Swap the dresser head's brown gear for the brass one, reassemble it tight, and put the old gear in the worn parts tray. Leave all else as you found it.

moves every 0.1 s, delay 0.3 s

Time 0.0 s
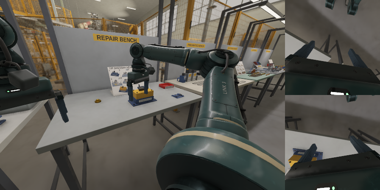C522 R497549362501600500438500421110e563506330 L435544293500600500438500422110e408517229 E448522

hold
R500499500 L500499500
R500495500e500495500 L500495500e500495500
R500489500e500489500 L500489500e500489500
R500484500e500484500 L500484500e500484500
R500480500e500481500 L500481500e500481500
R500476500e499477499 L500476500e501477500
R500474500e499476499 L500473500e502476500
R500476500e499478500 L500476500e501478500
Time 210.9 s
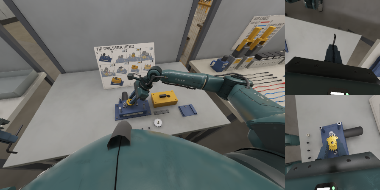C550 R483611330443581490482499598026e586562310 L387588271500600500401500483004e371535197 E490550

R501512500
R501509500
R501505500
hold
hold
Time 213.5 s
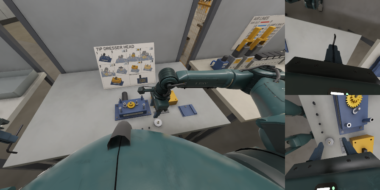C550 R516608311486599498482499598061e598551307 L386588271500600500401500483004e371535197 E490550

R502537499
R500525499
hold
hold
hold
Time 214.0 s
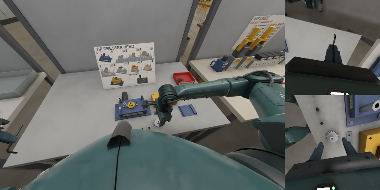C550 R524624306500600500482500598061e599555305 L387588271500600500401500483004e371535197 E490550

hold
hold
R499500501
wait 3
R500510500
R500520500
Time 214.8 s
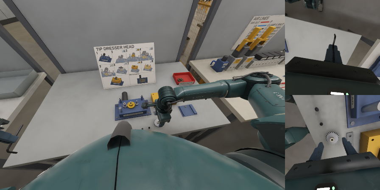C550 R524625307499600500481500598061e598556305 L387588271500600500401500483004e371535197 E490550

R500523499
R500520500
R500512500500500500500
hold
hold
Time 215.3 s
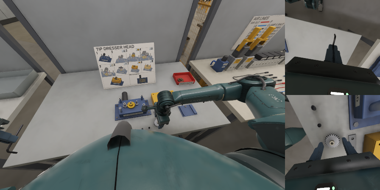C550 R524633306500600500482500598061e598559304 L387588271500600500401500483004e371535197 E490550

R500500500500500500460
R500500500500500500460
R500500500500500500460
R500500500500500500490
R500500500500500500490
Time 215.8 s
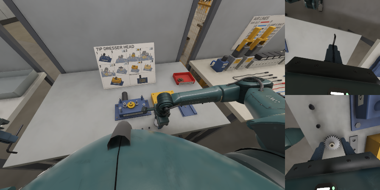C550 R524635306500600500482500598051e597560304 L387588271500600500401500483004e371535197 E490550

R500500500500500500490
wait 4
R500490500
R500479500
R500463500
R500452500
R497450502
R492457506
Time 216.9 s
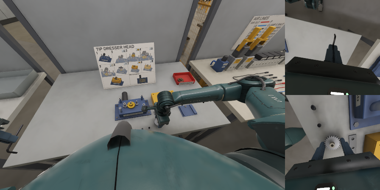C550 R524631306500600500482500598051e598559304 L387588271500600500401500483004e371535197 E490550

R481471515500502499500
R470484524500504499500e469491520
R462494530500505500500
R458498532500505501500
R458500532500505501500
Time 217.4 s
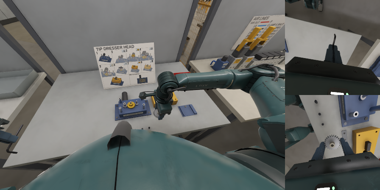C550 R520609310500600500483500599051e595550309 L386588271500600500401500483004e370535197 E490550

R459500533501505501500
R465503528501504501500
R473506521501503501500
R485506512
hold
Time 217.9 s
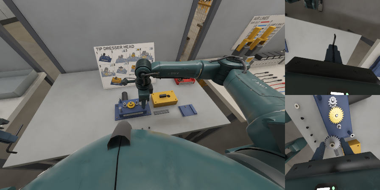C550 R502607324500600499491501600051e574549317 L387588271500600500401500483004e371535197 E490550

hold
hold
hold
R500505500
R501510499500501499500
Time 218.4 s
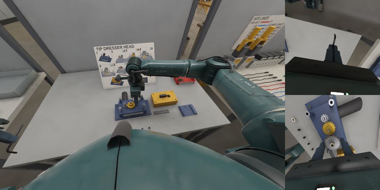C550 R492609332499600501494499600051e567550319 L387588271500600500401500483004e371535197 E490550

R501511499
R500509500
R500505500
R500502500
hold
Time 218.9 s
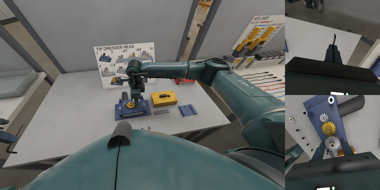C550 R493612331500600501495499600051e566551318 L387588271500600500401500483004e371535197 E490550

hold
R500506500
R500513500
R500515500
R500511500
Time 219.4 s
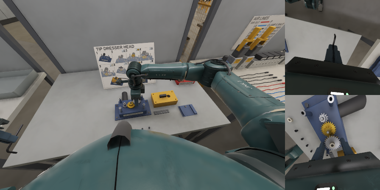C550 R493614331500600501495499600051e566552318 L387588271500600500401500483004e371535197 E490550

R500505500
hold
hold
R500501500
R500500500499500500511
hold
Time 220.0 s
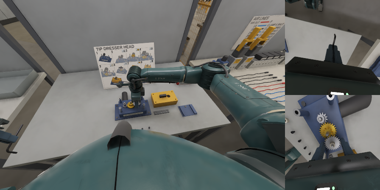C550 R492619332500600501495499600051e566555318 L386588271500600500401500483004e371535197 E490550

R500500500500500500500
hold
R500498500
R500490500
R500480500
R500475500
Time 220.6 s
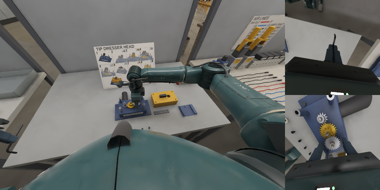C550 R492619331500600500495500600062e566555318 L387588271500600500401500483004e371535197 E490550

R498477497500500500464
R490484482500498500500
R480492465500496500500
R474497455500495500500
R472499452500496500500
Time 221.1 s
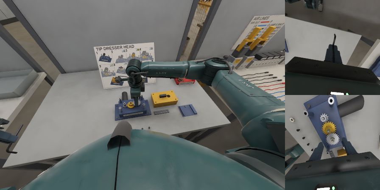C550 R492611331500600500495500600062e566550319 L387588271500600500401500483004e371535197 E490550

R472500452499496500500
R473501452499495500500
R475505456500495500500
R478511462500496500500
R485522475
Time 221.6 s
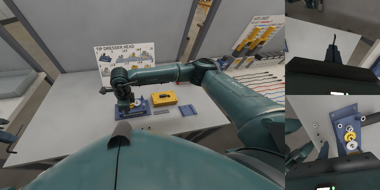C550 R479608309500600500488500599026e554552319 L387588271500600500401500483004e371535197 E490550

R493532487
R498540496
R499541499
R500527500
hold
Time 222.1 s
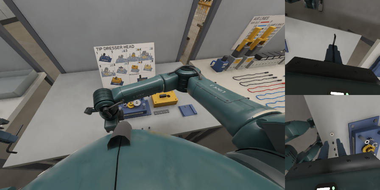C550 R470616293500600500482500598026e542557316 L387588271500600500401500483004e371535197 E490550

hold
hold
R500507501
R500515501
R500518500
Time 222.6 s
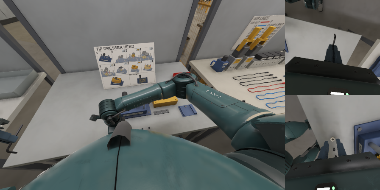C550 R470628292500600500482500598026e541563314 L387588271500600500401500483004e371535197 E490550

R499514500
R500508500
R500503500
hold
R500500500500500500475
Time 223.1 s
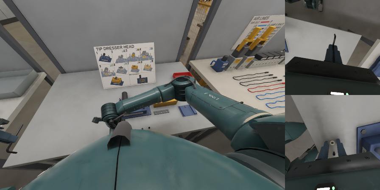C550 R470634293500600500482500598026e541566313 L387588271500600500401500483004e371535197 E490550

hold
hold
hold
hold
hold
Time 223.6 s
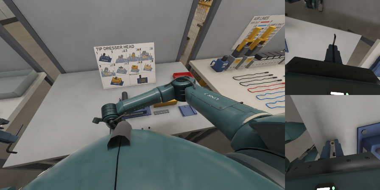C550 R470635293500600500482500598015e541566313 L387588271500600500401500483004e371535197 E490550

R500490500
R500479500
R500464500
R500454500
R501451503
R504456509
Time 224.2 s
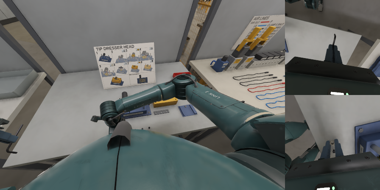C550 R470630293500600500482500598015e541564313 L387588271500600500401500483004e371535197 E490550

R509470522
R513484535
R516495544
R517499548
R518500550
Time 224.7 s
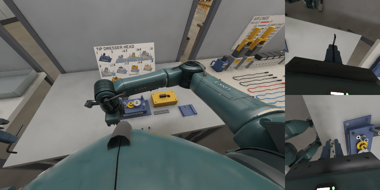C550 R472608299500600500482500598015e544553318 L387588271500600500401500483004e371535197 E490550

R518500549
R515504542
R511507531
R506506517
hold
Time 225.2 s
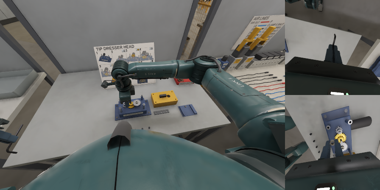C550 R481607324500600499482500598015e556550319 L387588271500600500401500483004e371535197 E490550

hold
hold
hold
hold
hold
hold
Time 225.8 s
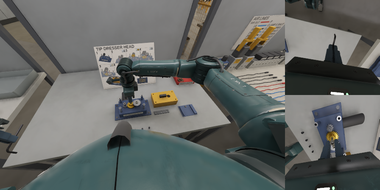C550 R484609330500600500482500598015e558550319 L387588271500600500401500483004e371535197 E490550

R500505499
R500510499
R500511499
R500510500
R500512500
R500514500
R499510500
hold
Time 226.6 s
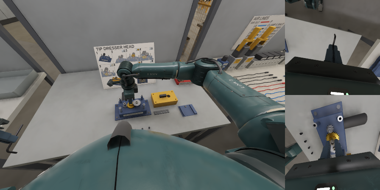C550 R484613330500600500482500598015e558552319 L387588271500600500401500483004e371535197 E490550

hold
hold
R500501500
R500500500500500500511
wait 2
R500500500
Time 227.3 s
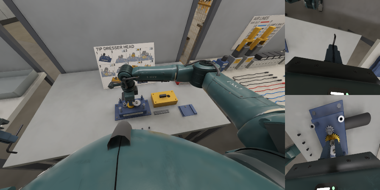C550 R484617330500600500482500598015e557553319 L386588271500600500401500483004e370535197 E490550

R500497500
R500484500
R503472500500500500508
R519476498
R537489496
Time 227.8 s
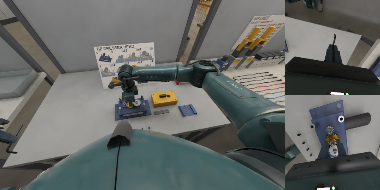C550 R484617330500600500482500598026e557553319 L387588271500600500401500483004e371535197 E490550

R548496496500500500500
R551499495
R551500495
R551501495
R551501495
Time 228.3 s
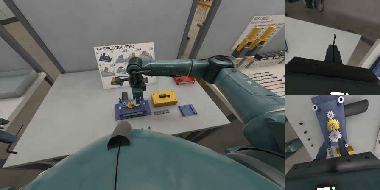C550 R496608329500600500482500598034e571549318 L386588271500600500401500483004e371535197 E490550

R550502495
R541508496500499499500
R531517497
R518528498
R507535499
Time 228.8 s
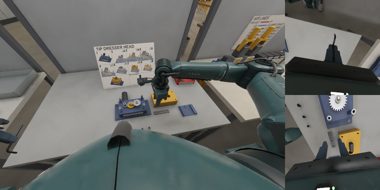C550 R523608326499600500482500598034e596547309 L386588271500600500401500483004e371535197 E490550

R502540500
R500538500
R500525500
hold
hold
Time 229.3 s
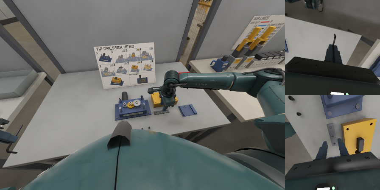C550 R532623325500600500481500598034e602552303 L386588271500600500401500483004e371535197 E490550

hold
R500511500500501500500
R500522500
R501518499
hold
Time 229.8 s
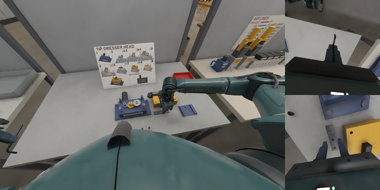C550 R532629325500600500481500598034e601555303 L387588271500600500401500483004e371535197 E490550

R500500500
R500500500500500501466
hold
R500500500500500500500
hold
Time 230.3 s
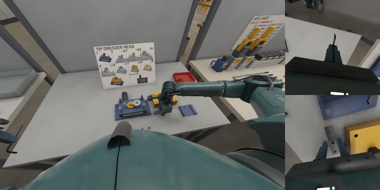C550 R532635325501600500482500598034e600558303 L387588271500600500401500483004e371535197 E490550

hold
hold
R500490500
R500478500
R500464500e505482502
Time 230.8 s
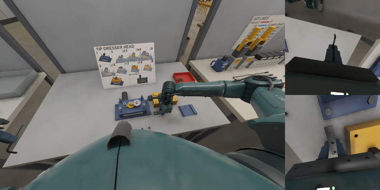C550 R532635325500600500482500598024e601558303 L387588271500600500401500483004e371535197 E490550

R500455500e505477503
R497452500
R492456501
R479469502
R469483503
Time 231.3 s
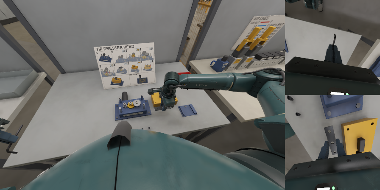C550 R532619325500600500482500598024e603551303 L386588271500600500401500483004e371535197 E490550

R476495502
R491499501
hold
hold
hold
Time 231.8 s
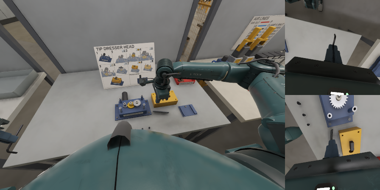C550 R522608326500600500482500598000e596547309 L387588271500600500401500483004e371535197 E490550

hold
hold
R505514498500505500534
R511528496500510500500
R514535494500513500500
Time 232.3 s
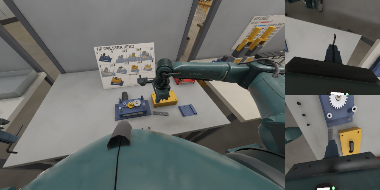C550 R522608326500600500482500598000e595547309 L387588271500600500401500483004e371535197 E490550

R514534495500513500500
R514533495500512500500
R513531495500511500500
R508520496500507500500
hold
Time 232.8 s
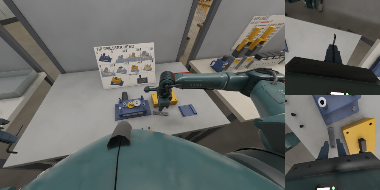C550 R528622324500600500501500600030e599553306 L386588271500600500401500483004e371535197 E490550

hold
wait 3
R501500501
hold
hold
hold
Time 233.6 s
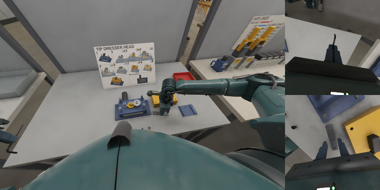C550 R531629322500600500509500600034e601556303 L386588271500600500401500483004e371535197 E490550

R499511500
R499521499500500501500
R500518499
hold
R500501500
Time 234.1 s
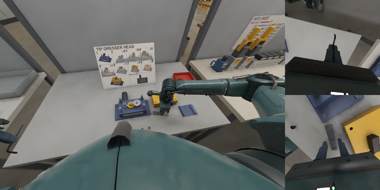C550 R531629323500600500509500600034e601557303 L387588271500600500401500483004e371535197 E490550

R500500500500500500466
hold
R500500500
hold
hold
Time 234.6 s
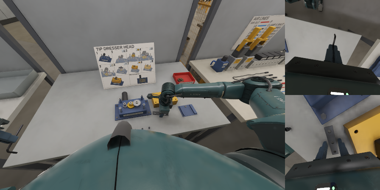C550 R531635322499600500509500600032e600559303 L387588271500600500401500483004e371535197 E490550

hold
R500490500
R500479500
R500464500
R500455500
R498452500e503479504
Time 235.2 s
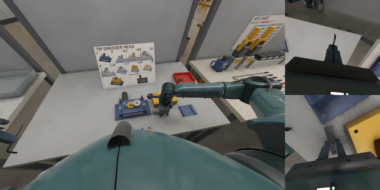C550 R531634322499600500509500600024e601558302 L387588271500600500401500483004e371535197 E490550

R493456501e496480508
R481468503500497499500
R468482505500494500500
R457493507500492500500
R452497508500492500500
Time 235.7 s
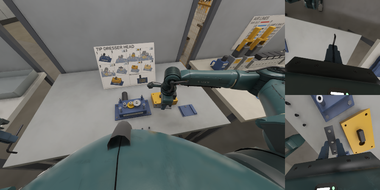C550 R529612323499600500509500600024e602549304 L386588271500600500401500483004e371535197 E490550

R450499508500492500500
R449500508500492501500
R450500508501491501500
R452500508501491501500
R459503506500493501500
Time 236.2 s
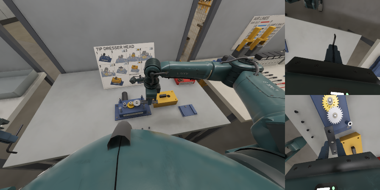C550 R508607326500600499496501600024e582549315 L387588271500600500401500483004e371535197 E490550

R470506505500495501500
R484506503
hold
hold
hold
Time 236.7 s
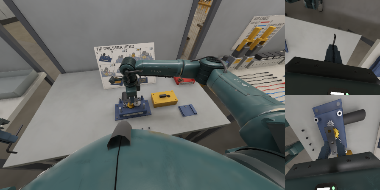C550 R487608329499600499483501599024e560550319 L387588271500600500401500483004e371535197 E490550

R500504500
R500508500
R500509500500500499500
R500507500
R499507500
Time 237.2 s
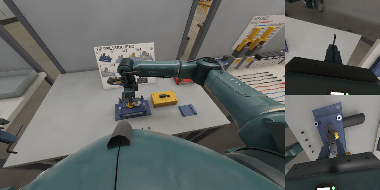C550 R484609330499600500482500598024e559551319 L387588271500600500401500483004e371535197 E490550

R500508500
hold
hold
hold
R500500500
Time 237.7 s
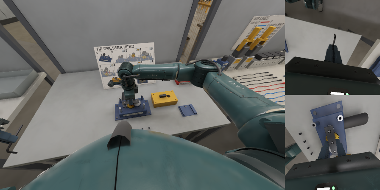C550 R484614330500600500482500598024e558553319 L387588271500600500401500483004e371535197 E490550

R500500500500500500510
hold
hold
hold
R500498500
R500488500
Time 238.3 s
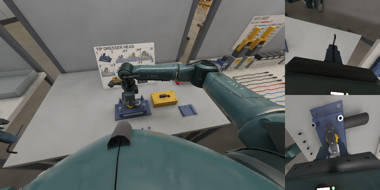C550 R484615330500600500482500598034e558553319 L387588271500600500401500483004e371535197 E490550

R503479501500500500497
R518482506
R535491512
R546497516
R549499516
R548500516
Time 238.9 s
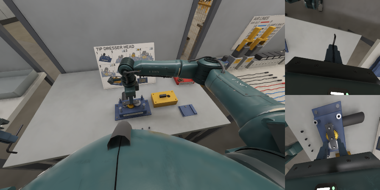C550 R487609331500600500482500598031e561550319 L387588271500600500401500483004e371535197 E490550

R548500516
R549500516
R549500517
R548500517
R547502516
